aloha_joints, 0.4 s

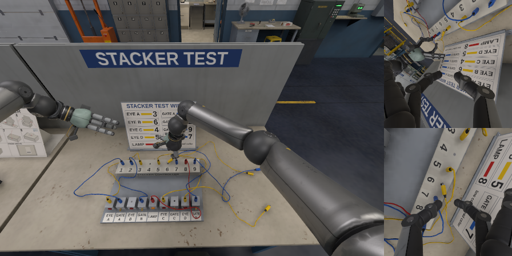R joints 67 -1 -73 59 -74 -28 106, 596 112 150, 15 23 -96, 83 50 25, 23, tips 0 -21 145, 23 103 129, 0 20 146, -23 103 129. L joints 79 64 -78 69 -69 40 -21, 615 365 314, 22 -72 -65, 61 62 -49, 23, tips 0 21 145, 23 -102 129, 0 -19 147, -23 -99 133. Torso joints 920. Base. Head 0 45. Camera 138 3 789, 70 0 -71, 0 -100 0
[1.373, 1.110, -1.362, 1.205, -1.196, 0.692, -0.374, 0.18, 0.000, 0.021, 0.145, 0.023, -0.102, 0.129, 0.000, -0.019, 0.147, -0.023, -0.099, 0.133, 1.166, -0.018, -1.268, 1.026, -1.296, -0.486, 1.855, 0.18, 0.000, -0.021, 0.145, 0.023, 0.103, 0.129, 0.000, 0.020, 0.146, -0.023, 0.103, 0.129, 0.920, 0.000, 0.000, 0.000, 0.000, 0.786]

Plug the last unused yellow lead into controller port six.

[1.373, 1.110, -1.362, 1.205, -1.196, 0.693, -0.374, 0.18, 0.000, 0.021, 0.145, 0.023, -0.102, 0.129, 0.000, -0.020, 0.147, -0.023, -0.102, 0.129, 1.135, -0.069, -1.206, 0.827, -1.281, -0.427, 1.941, 0.18, 0.000, -0.020, 0.145, 0.023, 0.104, 0.128, 0.000, 0.020, 0.146, -0.023, 0.104, 0.128, 0.920, 0.000, 0.000, 0.000, 0.000, 0.787]
